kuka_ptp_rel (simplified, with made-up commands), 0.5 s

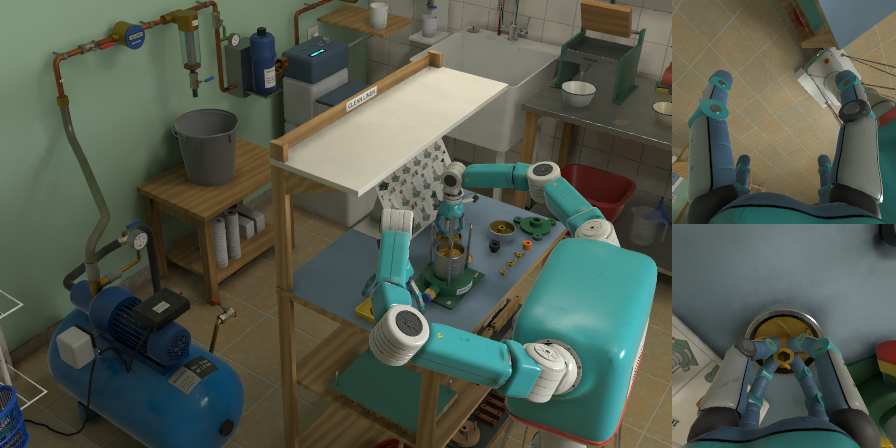R joints 72 70 -81 58 -81 76 86, 537 -540 45, 0 -3 -100, -10 99 -3, 15, tips 0 -13 123, 13 0 123, 0 15 123, -15 0 123. L joints 106 59 -67 102 -65 102 -20, 417 179 312, 0 0 -100, 0 -100 0, 126, tips 0 73 123, 73 0 123, 0 -73 123, -73 0 123. Torso joints 392. Base. Camera -155 1532 1486, 39 -74 -55, -88 -47 0

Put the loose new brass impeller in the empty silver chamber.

R: PTP_REL {A1 -1.12, A2 -0.76, A3 -0.12, A4 -0.68, A5 -0.08, A6 -1.24, A7 -0.25}
R: GRIP(0.2)
R: SET_thumb({thumb_x 0.0, thumb_y -3.7, thumb_z 1.9})
R: SET_index({index_x 5.0, index_y 0.0, index_z 3.2})
R: SET_middle({middle_x 1.0, middle_y 4.0, middle_z 3.0})
R: SET_ring({ring_x -4.7, ring_y 0.0, ring_z 3.3})
L: PTP_REL {A1 -0.01, A2 -0.03, A3 -0.02, A4 -0.05, A5 -0.02, A6 0.00, A7 -0.03}
